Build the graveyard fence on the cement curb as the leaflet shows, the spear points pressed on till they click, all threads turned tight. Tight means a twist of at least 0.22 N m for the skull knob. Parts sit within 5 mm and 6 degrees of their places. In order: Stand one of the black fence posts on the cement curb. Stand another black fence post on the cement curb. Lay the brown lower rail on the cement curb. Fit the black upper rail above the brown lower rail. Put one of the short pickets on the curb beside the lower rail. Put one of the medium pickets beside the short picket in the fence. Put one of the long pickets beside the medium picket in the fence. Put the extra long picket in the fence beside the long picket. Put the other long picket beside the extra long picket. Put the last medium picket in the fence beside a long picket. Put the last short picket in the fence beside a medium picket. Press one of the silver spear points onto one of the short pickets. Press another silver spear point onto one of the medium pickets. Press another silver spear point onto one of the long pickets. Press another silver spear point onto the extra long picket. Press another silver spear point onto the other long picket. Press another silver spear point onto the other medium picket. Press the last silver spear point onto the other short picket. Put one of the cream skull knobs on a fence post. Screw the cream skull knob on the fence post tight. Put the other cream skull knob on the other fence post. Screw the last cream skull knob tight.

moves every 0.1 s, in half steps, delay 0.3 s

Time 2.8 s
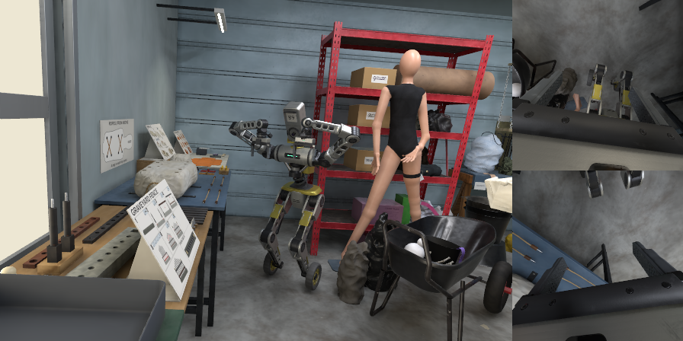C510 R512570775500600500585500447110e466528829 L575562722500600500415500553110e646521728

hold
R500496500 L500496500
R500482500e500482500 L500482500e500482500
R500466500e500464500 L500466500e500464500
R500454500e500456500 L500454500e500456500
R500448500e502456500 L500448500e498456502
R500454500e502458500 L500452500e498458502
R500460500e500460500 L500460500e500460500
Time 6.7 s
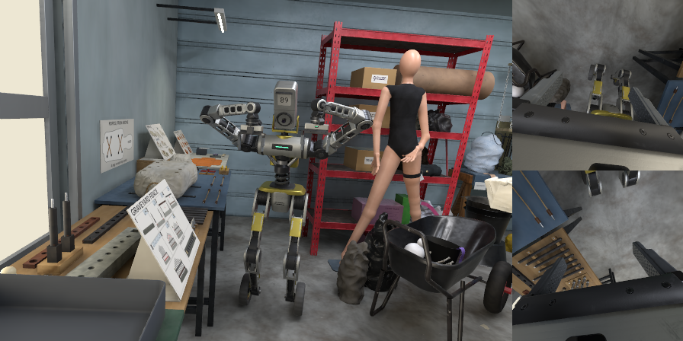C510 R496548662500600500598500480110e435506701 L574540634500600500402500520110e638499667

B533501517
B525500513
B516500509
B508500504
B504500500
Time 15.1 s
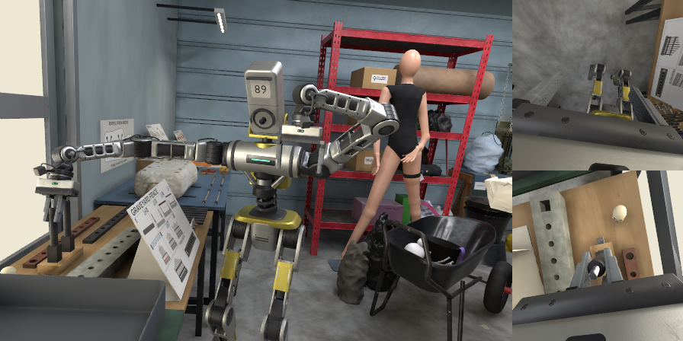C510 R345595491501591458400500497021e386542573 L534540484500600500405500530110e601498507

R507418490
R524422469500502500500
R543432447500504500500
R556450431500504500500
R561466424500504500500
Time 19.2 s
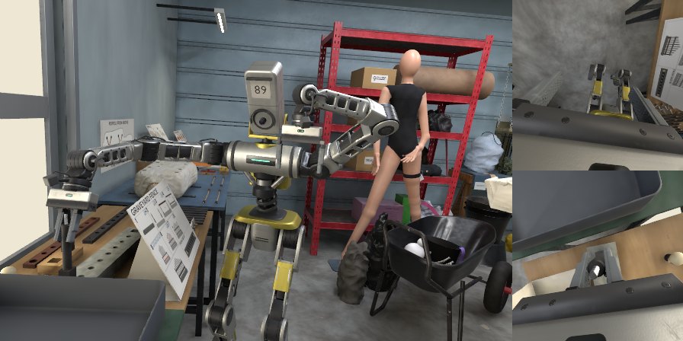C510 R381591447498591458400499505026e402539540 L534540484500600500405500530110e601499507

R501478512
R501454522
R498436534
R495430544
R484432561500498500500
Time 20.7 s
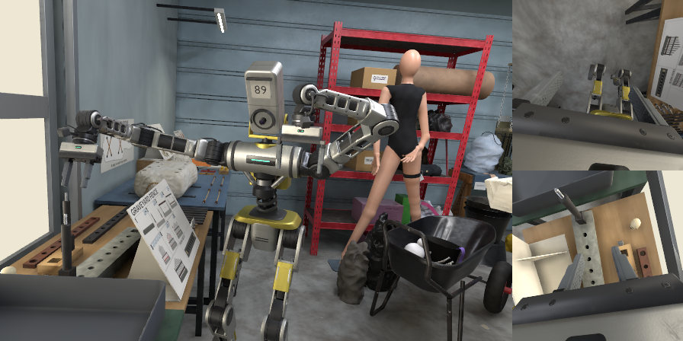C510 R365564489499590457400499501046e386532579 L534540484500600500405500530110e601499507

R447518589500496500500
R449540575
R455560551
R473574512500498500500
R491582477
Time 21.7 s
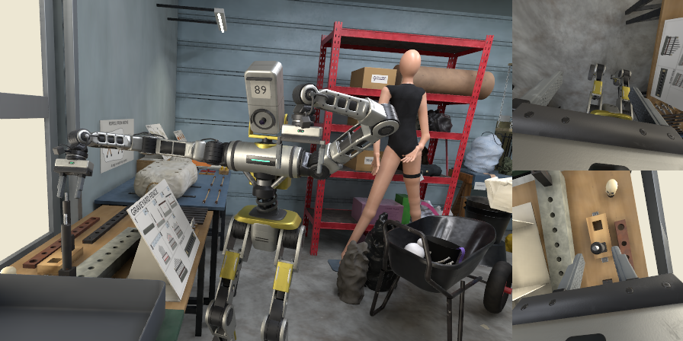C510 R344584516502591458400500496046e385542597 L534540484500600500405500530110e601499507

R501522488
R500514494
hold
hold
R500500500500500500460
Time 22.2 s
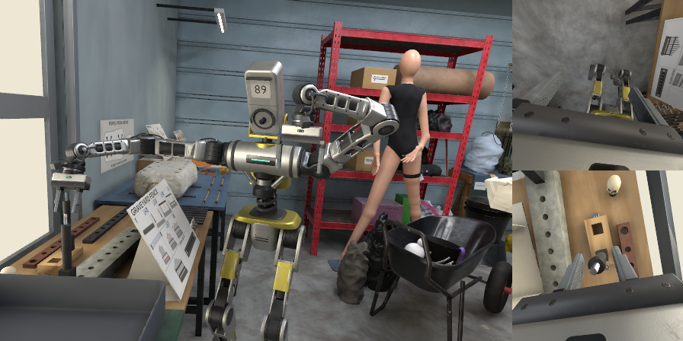C510 R344595511502591458400500496046e385542594 L534540484500600500405500530110e601498507

R500500500500500500460
R500500500500500500468
hold
R500496500
R500476500
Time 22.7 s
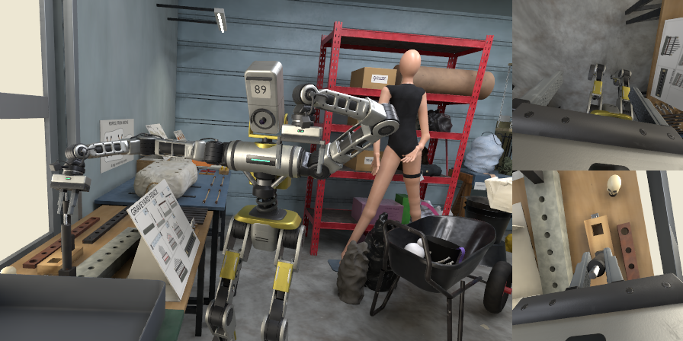C510 R344595511502591458400500496022e385542593 L534540484500600500405500530110e601498507

R500452500
R502434502
R506424506
R523424521500502500500
R540430540500504500500
R553444557500504500500
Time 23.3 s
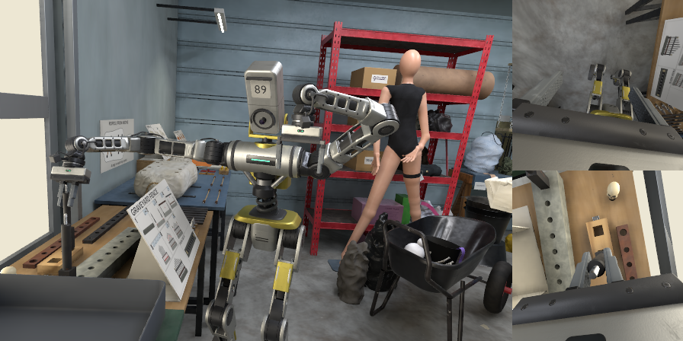C510 R345586511501591458400500496021e385540594 L534540484500600500405500530110e601498507

R562460566
R568474570500504498500
R570484572
R572492572502504498500e528546562
R572498572502504500500
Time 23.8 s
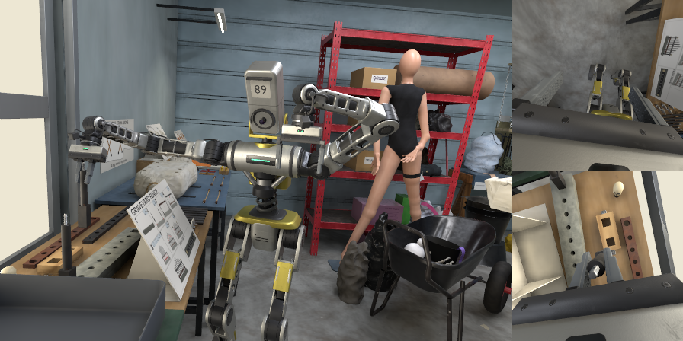C510 R356569523500590457400499499021e387543607 L534540484500600500405500530110e601498507

R570506572
R570516572500502498500
R564526564500504498500
R553536553e547546545
R534546534
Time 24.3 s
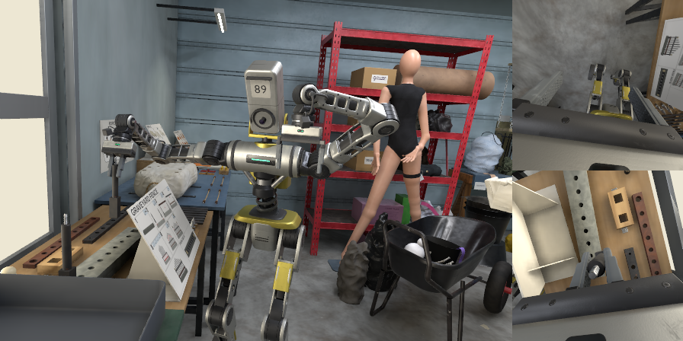C510 R374567543497591458400499503021e395555625 L534540484500600500405500530110e601498507

R517552517500500498500
R508548506
R502538502
R500520500
R500506500
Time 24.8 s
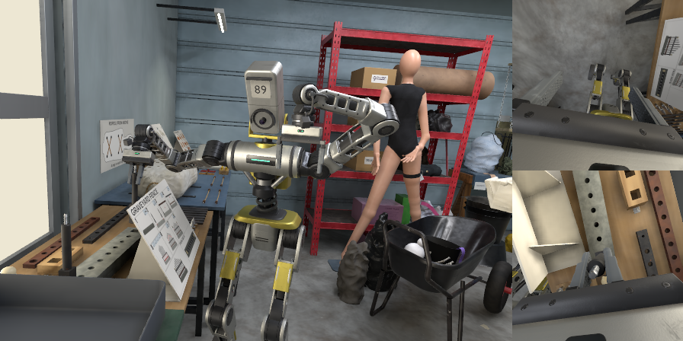C510 R386578555497590458400499505021e407565637 L534540484500600500405500530110e601498507

hold
hold
hold
R502504500
R502508500
R500510500
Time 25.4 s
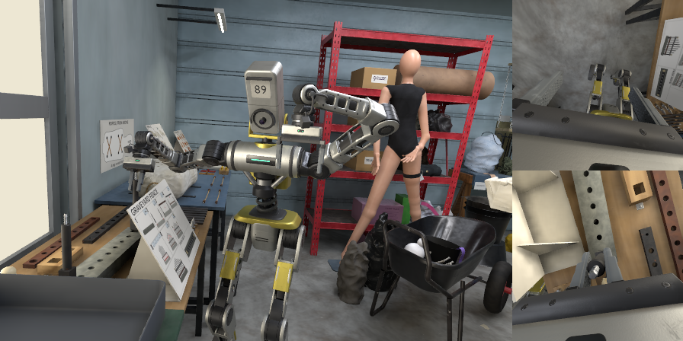C510 R386583556498591458400500505021e410566639 L534540484500600500405500530110e601498507

R500510500e502508498
R500512500
R500512500
R500510500
R500510500
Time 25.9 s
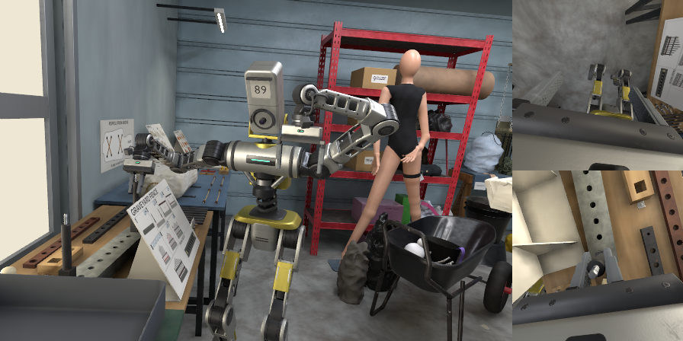C510 R386586556498591458400500505021e410567639 L534540484500600500405500530110e601499507

R500510500
R500510500
R500510500
R500510500
R500510500
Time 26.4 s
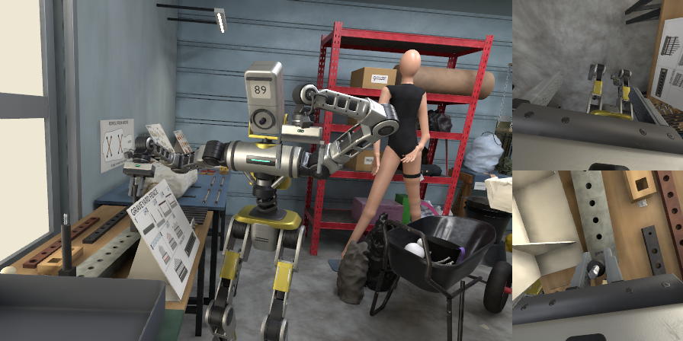C510 R386589555498591458400500505021e412568640 L534540484500600500405500530110e601499507

R500510500
R500506500
hold
hold
R500504500502500500525
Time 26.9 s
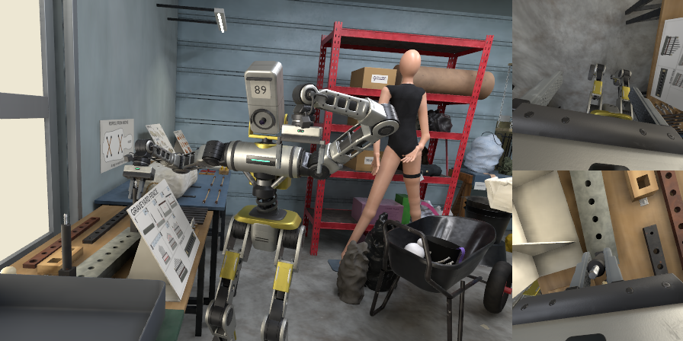C510 R386591555497590458400500505021e413568641 L534540484500600500405500530110e601499507

hold
R500500500500500500500
hold
R502488506
R501468516e502504498
R502448526e500502498
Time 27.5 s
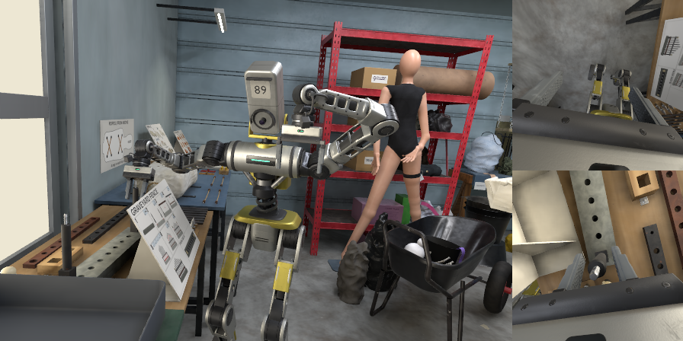C510 R386592555497591458400500505046e412568641 L534540484500600500405500530110e601499507

R500434532
R490426537e492468506
R472422540502498498500e487442509
R450430539e487430509
R426450536504498500500e486430503
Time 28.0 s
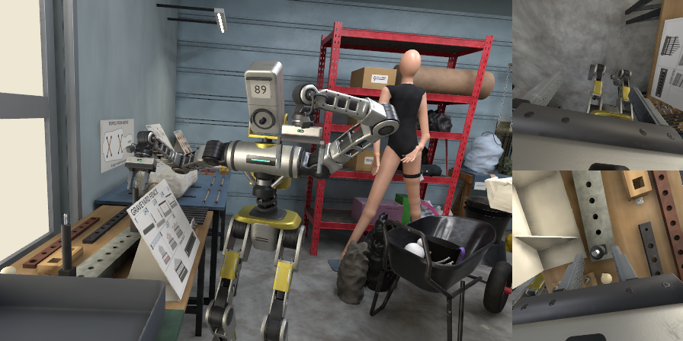C510 R387581561497591458400499505046e413568641 L534540484500600500405500530110e601498507

R410474529504496500500e479450491
R401496518e469472476
R399516510502498500512e466486468
R400532504504498502500
R404544498504498502500
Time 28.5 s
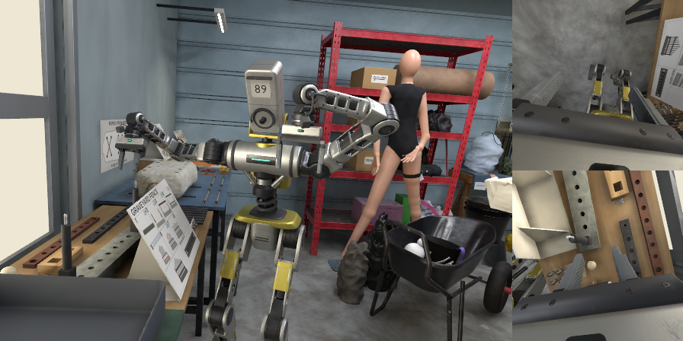C510 R371565571499592460400500503046e408552642 L534540484500600500405500530110e601498507

R410556495504498502500
R417564489504498502500
R423572485504498502500
R431580482504498502500
R439586478504498502500
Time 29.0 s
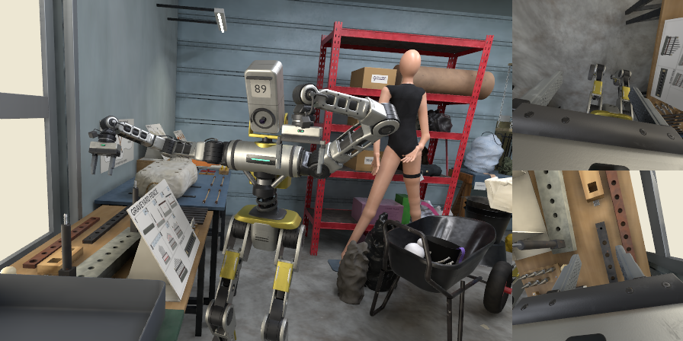C510 R344574571501593462400501500058e399547632 L534540484500600500405500530110e601498507

R451592475504498502500
R462596472502498502500
R472594470502498502500
R482592471
R490584473502500500500
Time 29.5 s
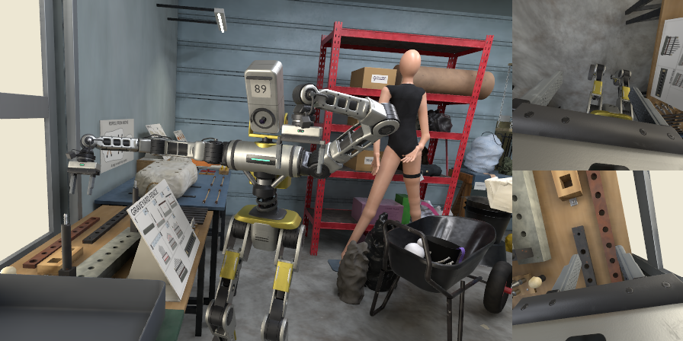C510 R327596565501594465400501498058e391545617 L534540484500600500405500530110e601498507

R495570478
R499548484
R500522494
hold
hold
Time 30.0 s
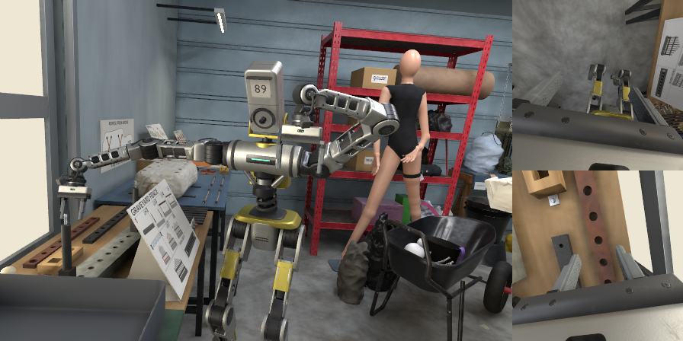C510 R323619558502594466400501497058e386546601 L534540484500600500405500530110e601498507

hold
R499524490500498502500
R497546480
R499550480
R499542484
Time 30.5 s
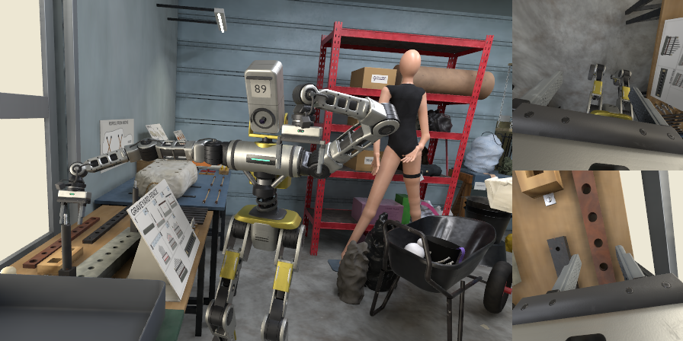C510 R323622557502594466400501497058e386547600 L534540484500600500405500530110e601498507

R501534488
R501528490
R500516494
hold
hold
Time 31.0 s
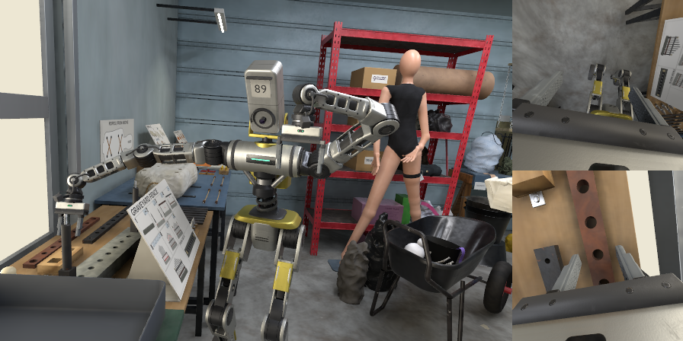C510 R322633552501594466400500496058e385553590 L534540484500600500405500530110e601498507

R500498500500500500460
R500500500500500500460
R500500500500500500460
R500500500500500500490
R500496500500500500490
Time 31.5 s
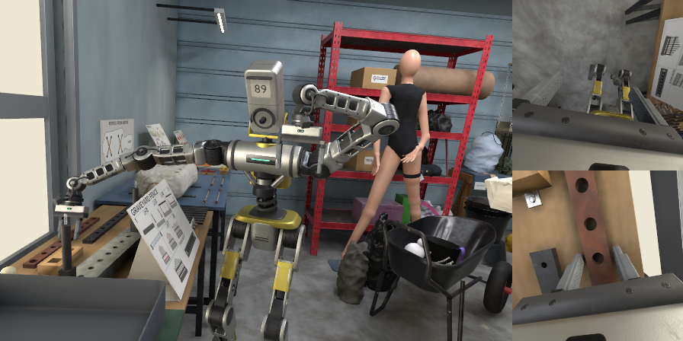C510 R322635551501594466400500496038e385555589 L534540484500600500405500530110e601498507

R500476500500500500490
R500450500
R502430500
R506416496
R513406489
R521402483500502500500
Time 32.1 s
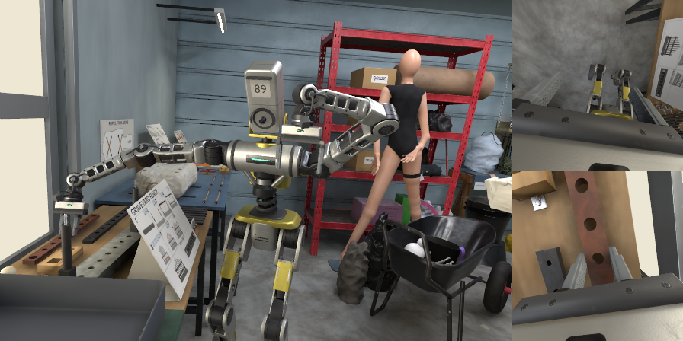C510 R322630551501594466400499496038e385551592 L534540484500600500405500530110e601498507

R529402478
R536406472500502500500
R542410466
R546414461500502498500e503502510
R553420457500504498500e500502502
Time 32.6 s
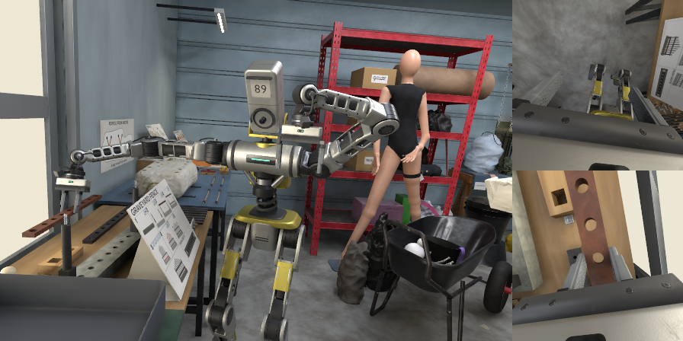C510 R327605548500594466400499497038e387545606 L534540484500600500405500530110e601498507

R557426453e498498500
R561430452498502500500e496494494
R565434448
R567438446500502498500
R569444444500502498500
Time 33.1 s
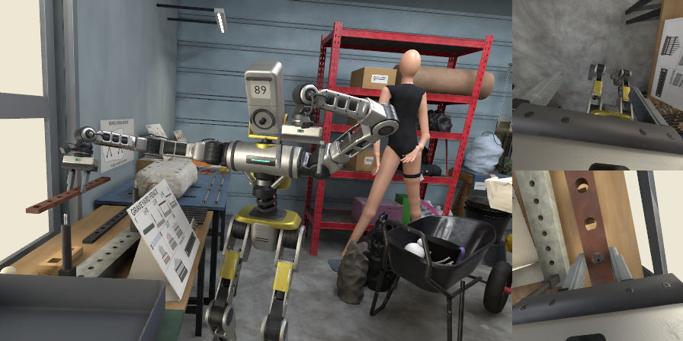C510 R341582537499594467400499500038e388544609 L534540484500600500405500530110e601499507

R572450442500502500500
R574454440500502500500e496480466
R576462438e496474462
R578470439500502500500e496474460
R576486440
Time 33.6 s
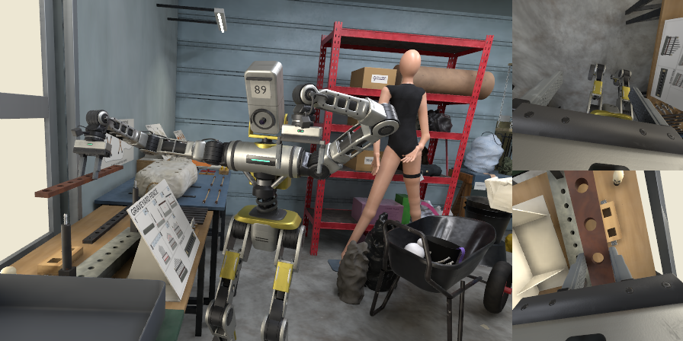C510 R359565523498594466400499503038e386541602 L534540484500600500405500530110e601498507

R567506446498502498500
R546528463
R523544481
R508546492500500500500
R502540498
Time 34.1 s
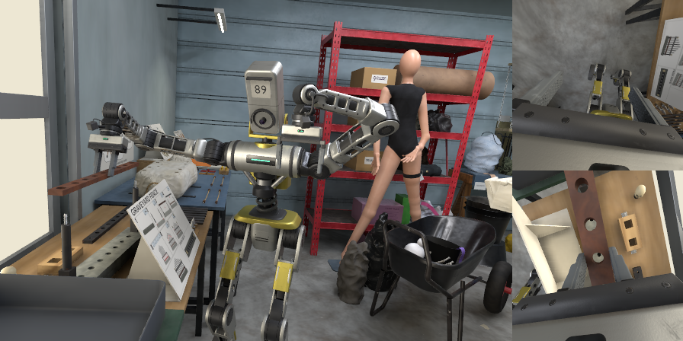C510 R380560506498594466400499505038e385535592 L534540484500600500405500530110e601498507

R500522500
hold
hold
R500504500
R500508500
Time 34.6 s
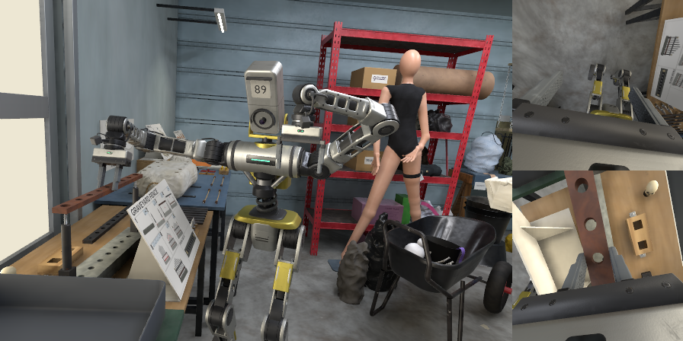C510 R383570504498594466400500505038e385538592 L534540484500600500405500530110e601498507

R500518502
R500528500
R500532500
R500528500
R500522502
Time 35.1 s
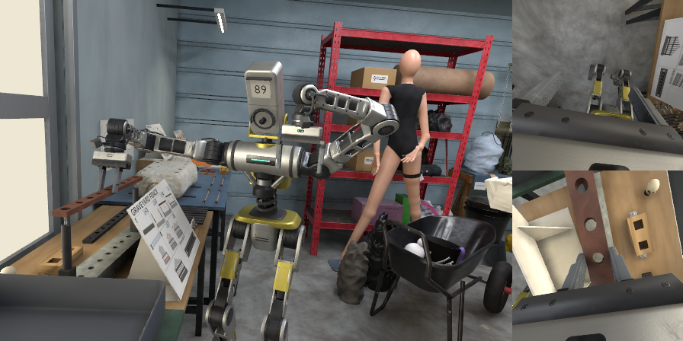C510 R383573504498594466400500505038e385538592 L534540484500600500405500530110e601498507

R500516500
R500514500
R500514500
R500520500
R500530500
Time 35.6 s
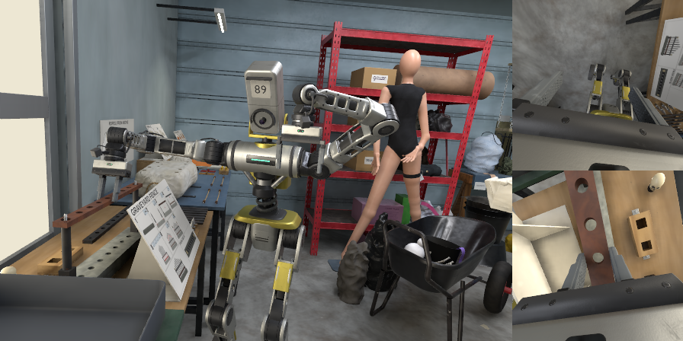C510 R383580504498594466400500505038e385540593 L534540484500600500405500530110e601498507

R500542500
R500550500
R500556500
R500560502
R500558502
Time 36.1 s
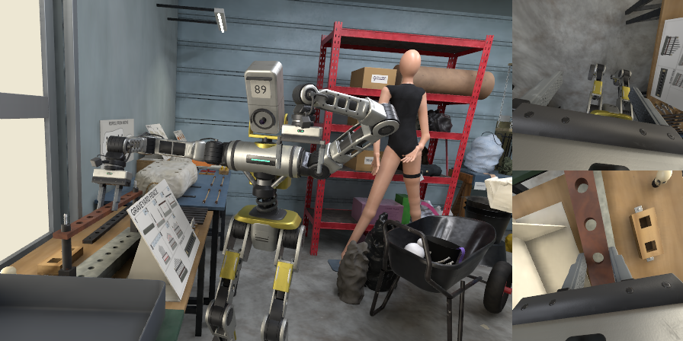C510 R383588504498594466400500505038e385541594 L534540484500600500405500530110e601498507

R502554500
R500544500
R500536500
R500530500
R500522500
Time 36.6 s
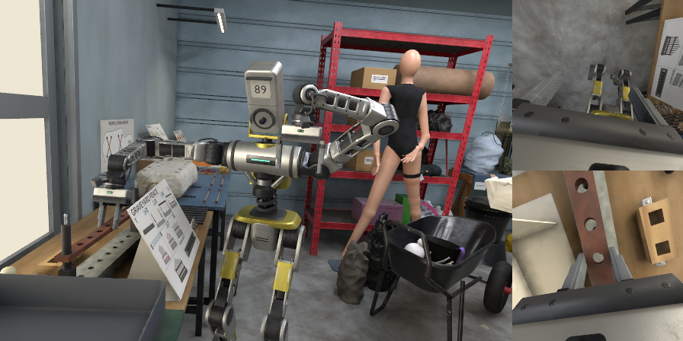C510 R383604504498594466400500505038e385544594 L534540484500600500405500530110e601498507

R500512500
hold
hold
R500500500500500500520
hold
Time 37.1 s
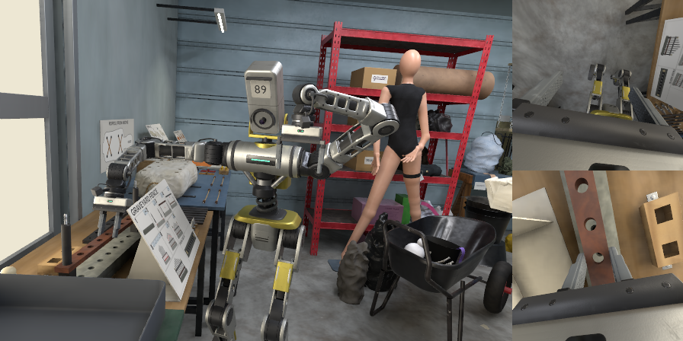C510 R383610504498594466400500505038e385545593 L534540484500600500405500530110e601498507

hold
hold
R500496502
R502478508
R501456516
R500438526
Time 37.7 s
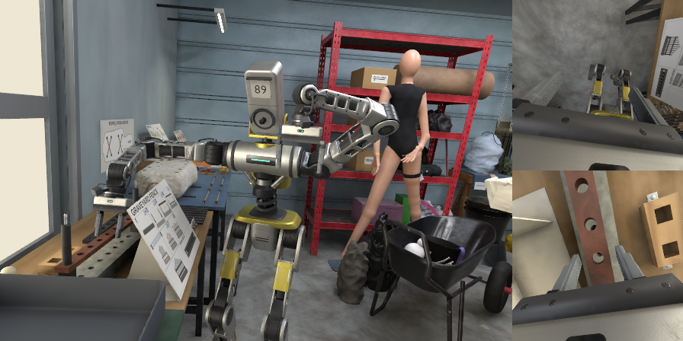C510 R383610504498594466400500505058e385545593 L534540484500600500405500530110e601498507

R500428534
R495426548
R488430563
R481440579502498500500
R477452587e524522568 Le498500500
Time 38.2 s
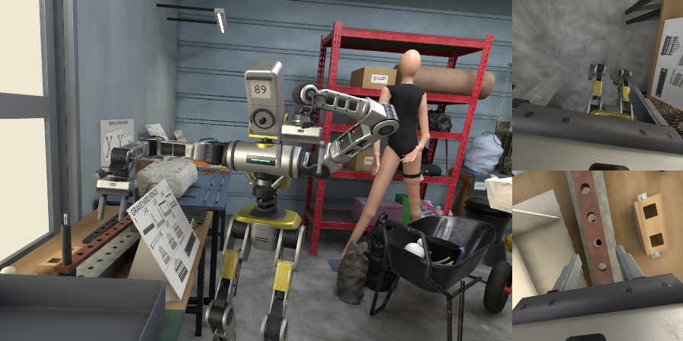C510 R383595511498594466400500505058e386544600 L534540484500600500405500530110e601498507

R472464593500498498500
R470472594500498498500
R468480596
R468486596502498500500
R466492598e537530548
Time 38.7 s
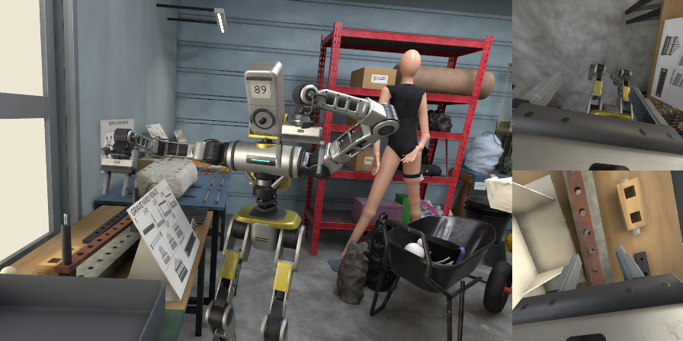C510 R377581533499594466400500504058e391548618 L534540484500600500405500530110e601498507

R466496598
R464502596500498500500
R464506596
R464512596502498500500
R464518594502498498500e534500532
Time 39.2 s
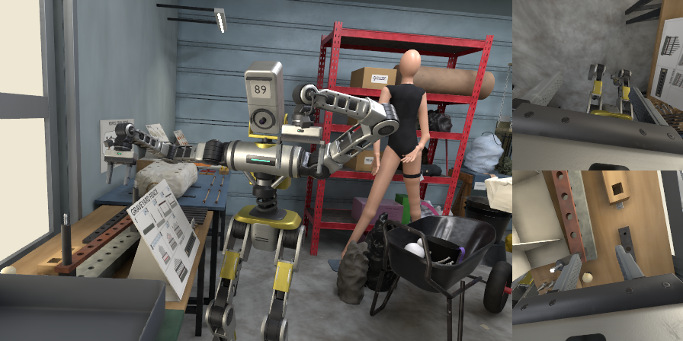C510 R368578560499594466400500503058e402555634 L534540484500600500405500530110e601498507

R462522594e530496528
R462526592500498500500
R463532590
R463540586
R463552580
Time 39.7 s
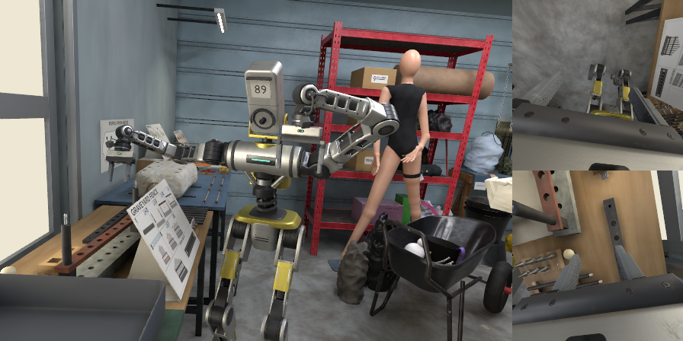C510 R358582584500594466400501501058e411557644 L534540484500600500405500530110e601498507

R465562574502498502500e504514500
R468574560e500520496
R473584544e498520494
R481586521500498500500e495522490
R488584501e493524488
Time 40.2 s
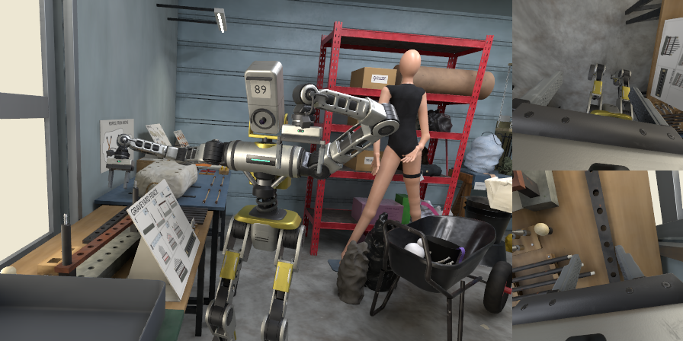C510 R347596608500594466400500499058e415558646 L534540484500600500405500530110e601498507

R493574488e495524488
R497558484e499522490
R501532488
hold
hold
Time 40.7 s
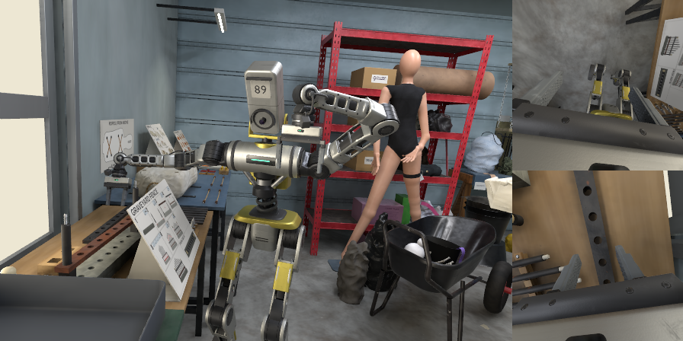C510 R343619611501594466400500498058e414565643 L534540484500600500405500530110e601498507

hold
R498524492
R499548484
R499552480
R499542484
